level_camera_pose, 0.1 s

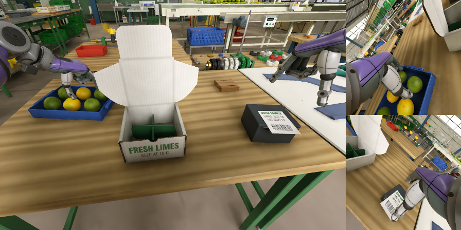R 287 170 320, 0 100 0, -39 0 92, 72, tips 15 -12 123, 15 106 124, 6 43 75, -10 41 66. L -312 265 481, -4 98 18, -67 10 -73, 47, tips 15 -5 124, 15 -90 125, 6 -44 74, -10 -40 66. Base. Head -8 38. Camera 364, 0 62 79, 100 0 0
R572543330500600500461500592072t500500500i500500500m500500500r500500500 L422566370496598518433510427047t500500500i500500500m500500500r500500500 B500500500 E500500

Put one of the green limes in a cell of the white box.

Rt500501500m500499501 L422567370496598518433510427042t500497500i500504500m500500501r500500501 E499500
